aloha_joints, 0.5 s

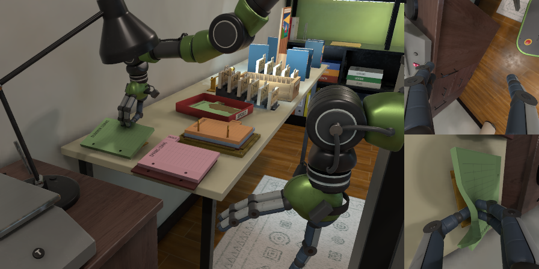R joints 24 33 48 -10 -81 -91, 618 -390 860, 18 45 -87, 32 81 49, 6, tips 0 -8 140, 12 15 145, -12 15 145. L joints -13 -49 136 1 -90 13, 233 218 909, 59 -1 -81, -81 0 -59, 126, tips 0 75 145, 12 -74 147, -12 -74 147. Torso joints 721. Base. Camera 306 674 1286, 6 -92 -39, -100 -8 3
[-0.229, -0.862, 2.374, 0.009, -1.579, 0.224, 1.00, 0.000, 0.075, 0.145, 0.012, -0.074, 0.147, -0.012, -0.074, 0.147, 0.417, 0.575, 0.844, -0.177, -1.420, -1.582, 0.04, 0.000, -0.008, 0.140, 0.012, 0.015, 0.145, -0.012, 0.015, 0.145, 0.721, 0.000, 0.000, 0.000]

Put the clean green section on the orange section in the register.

[-0.225, -0.863, 2.378, 0.008, -1.582, 0.220, 1.00, 0.000, 0.075, 0.145, 0.012, -0.074, 0.147, -0.012, -0.074, 0.147, 0.422, 0.570, 0.856, -0.166, -1.424, -1.589, 0.00, 0.000, 0.007, 0.133, 0.012, -0.001, 0.139, -0.012, -0.001, 0.138, 0.727, 0.000, 0.000, 0.000]
